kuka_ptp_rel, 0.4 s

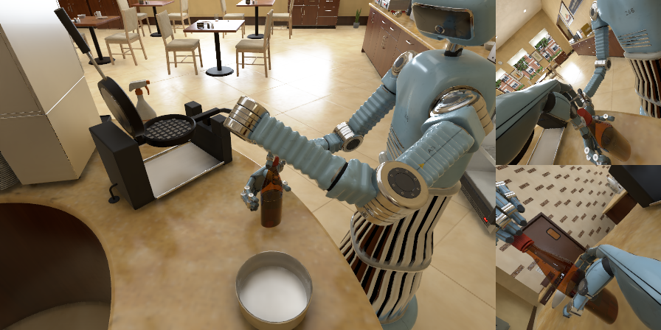R joints 31 2 -20 67 101 -54 2, 481 191 115, -62 78 0, 78 62 0, 98, tips 16 30 127, 25 145 127, 6 145 127, -11 146 122, -28 148 107. L joints 59 65 -29 79 123 -96 -67, 480 204 273, 0 0 -100, 15 99 0, 56, tips 16 -52 128, 25 -125 127, 6 -126 127, -11 -126 122, -28 -129 106. Torso joints 446. Camera 438 828 704, 14 -79 -60, -99 -15 -3

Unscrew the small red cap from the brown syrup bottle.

R: PTP_REL {A1 -0.60, A2 0.24, A3 -2.18, A4 1.56, A5 0.34, A6 2.02, A7 0.67}
R: GRIP(83.9)
R: SET_thumb({thumb_x 0.1, thumb_y 4.0, thumb_z -1.3})
R: SET_index({index_x -0.1, index_y -7.0, index_z -0.1})
R: SET_middle({middle_x -0.1, middle_y -5.7, middle_z -0.1})
R: SET_ring({ring_x 0.1, ring_y -5.8, ring_z -0.1})
R: SET_little({little_x 0.2, little_y -6.2, little_z -0.1})
L: PTP_REL {A1 -0.85, A2 0.04, A3 -0.02, A4 0.47, A5 -0.17, A6 0.55, A7 -0.44}
L: GRIP(56.7)
